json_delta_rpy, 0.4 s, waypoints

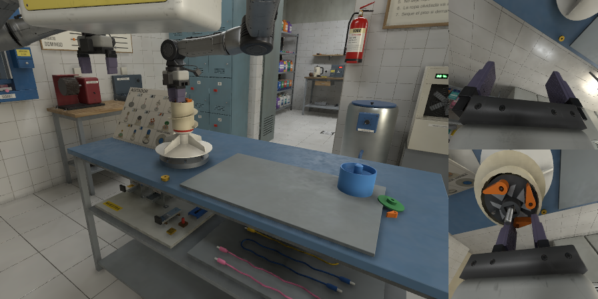R 457 149 268, 0 -1 -100, -38 -93 1, 30. L 289 344 375, 0 0 -100, 0 -100 0, 94. Base. Camera -438 -314 404, 90 27 -33, 29 -96 1

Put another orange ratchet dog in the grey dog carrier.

{"right": {"position": {"x": 0.2, "y": 0.0, "z": -0.9}, "grip": 0.48}, "left": {"position": {"x": 0.1, "y": 0.2, "z": 0.1}}, "base": {"forward": 0.0, "left": 0.1, "turn_left": 0.0}}
